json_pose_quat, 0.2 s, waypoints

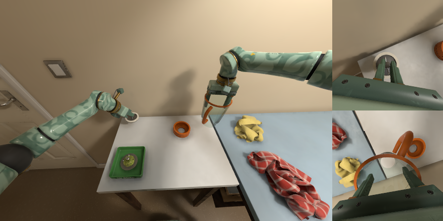R 549 -266 205, 0 0 -100, 15 99 0, 80. L 619 182 96, 45 -34 -83, -61 -79 -1, 15. Base. Camera 140 -4 550, 74 -3 -67, -5 -100 0
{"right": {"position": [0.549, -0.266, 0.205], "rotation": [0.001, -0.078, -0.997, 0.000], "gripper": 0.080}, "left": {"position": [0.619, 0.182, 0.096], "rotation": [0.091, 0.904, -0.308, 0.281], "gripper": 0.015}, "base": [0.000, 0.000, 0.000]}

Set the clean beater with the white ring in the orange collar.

{"right": {"gripper": 0.110}, "left": {"position": [0.612, 0.151, 0.113], "rotation": [0.101, 0.893, -0.339, 0.277], "gripper": 0.000}}
